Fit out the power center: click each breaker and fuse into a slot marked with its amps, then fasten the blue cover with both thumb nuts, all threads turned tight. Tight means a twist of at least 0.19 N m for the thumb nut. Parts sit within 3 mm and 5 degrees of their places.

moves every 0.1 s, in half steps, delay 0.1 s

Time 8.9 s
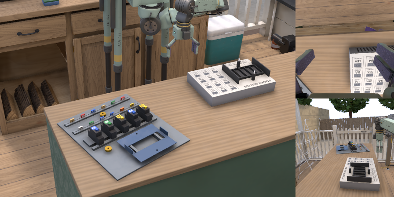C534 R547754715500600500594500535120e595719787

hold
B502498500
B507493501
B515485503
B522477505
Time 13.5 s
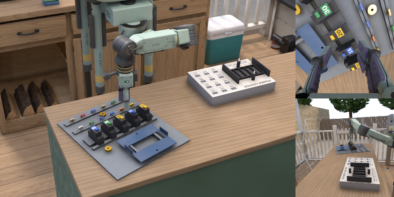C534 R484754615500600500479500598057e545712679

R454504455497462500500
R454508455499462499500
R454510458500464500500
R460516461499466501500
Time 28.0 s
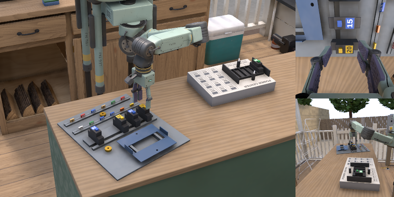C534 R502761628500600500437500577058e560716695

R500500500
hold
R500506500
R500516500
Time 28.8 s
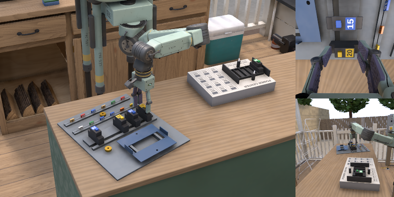C534 R502766628500600500437501577057e561718695

R500508500
hold
hold
R500498500500498500460
R500498500500500500460
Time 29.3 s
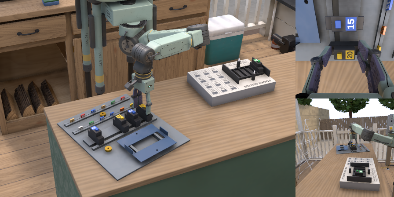C534 R502768628500600500437500577058e562719695

R500500500500500500460
R500500500500500500460
R500500500500500500460
R500500500500500500490
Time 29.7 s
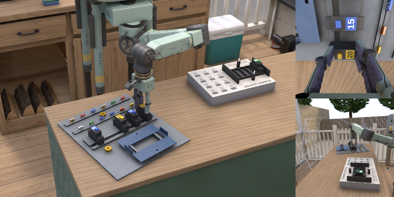C534 R502768628500600500436500577045e562719695

R500500500500500500490
R500500500500500500490
hold
hold
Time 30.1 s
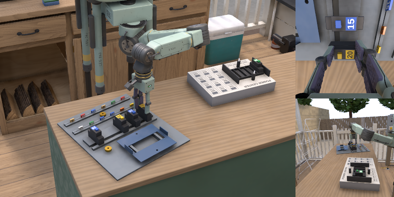C534 R502768628500600500436501577044e562719695

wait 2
R500482500
R501460499
R506432503
R513414509
R531408520500502500500
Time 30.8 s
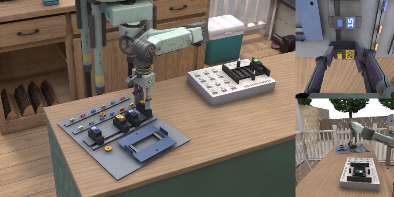C534 R503760628500600500436500577044e560716696

R551410531500504500500
R571430544500504500500
R583456552501504499500
R593478559501506499500
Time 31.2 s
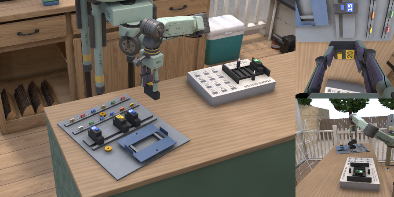C534 R512742634500600499438501579044e562710704

R596494558501506499500
R596502558499506499500e532514589
R599502561499506499500e524504598
R596500561501506499500e516504591
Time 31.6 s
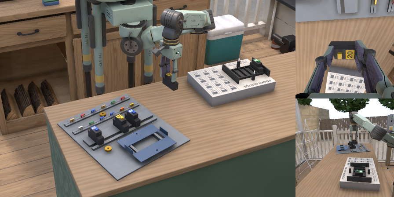C534 R532740647501600498441502581044e570713722

R596498558501506499500e507496593
R597500560501506499500e502500589
R597498563499506499500e497496589
R594500560499506499500e493498581
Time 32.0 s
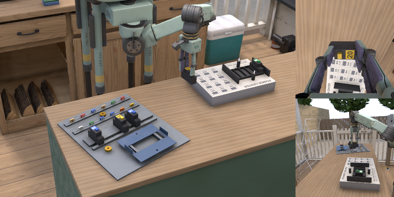C534 R552740660501600498445502584044e572713741

R597498560e494506571
R596500558501504499500e490504561
R597500560501506499500e484494559
R599500561500506497500e487500553
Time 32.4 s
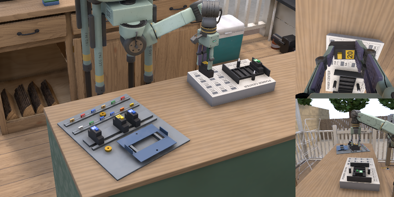C534 R572740672501600497448503585044e570714757

R596498558499506499500e493510543
R594500557499506499500e486496539
R594500557500506497500e486494533
R594498560500506497500e492502523
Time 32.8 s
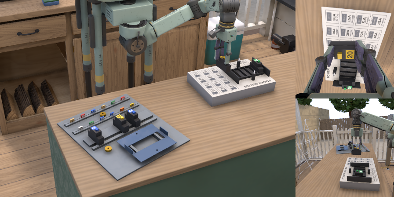C534 R592740685501600497452504588044e567715767

R596500558499506499500e500508511
R596502558499506499500
R594506560500504497500
R589518554500504497500
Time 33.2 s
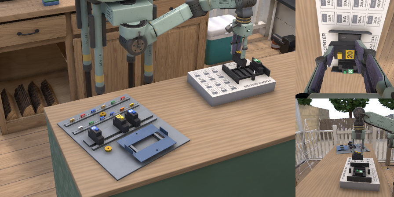C534 R612740698501600496456505590044e567716770

R578534545501504499500
R549550526501504499500e505520507
R520556511e495506517
R503548500e494504519
